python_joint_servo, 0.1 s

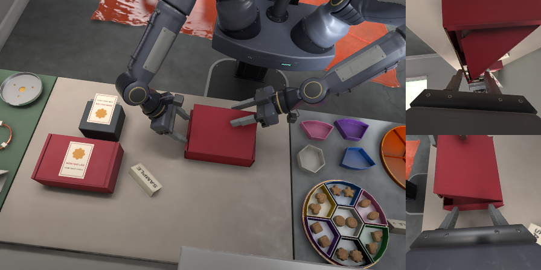R joints 1 51 -34 75 41 74 44, 535 -257 72, -4 58 -81, 100 7 1, 70. L joints 2 51 27 102 43 16 58, 487 -112 127, 17 -81 -56, 98 6 20, 50. Torso joints 384. Base. Camera 896 -189 811, -43 -1 -90, -17 98 7
right.servo_j([0.009, 0.891, -0.592, 1.306, 0.710, 1.298, 0.770])
right.gripper.move(0.070)
left.servo_j([0.039, 0.898, 0.477, 1.775, 0.748, 0.273, 1.004])
left.gripper.move(0.050)
torso.move(0.384)
base.move(0.000, 0.000, 0.000)

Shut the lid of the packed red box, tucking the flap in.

right.servo_j([0.005, 0.898, -0.595, 1.306, 0.706, 1.291, 0.778])
left.servo_j([0.183, 1.005, 0.654, 1.847, 0.719, 0.057, 0.806])
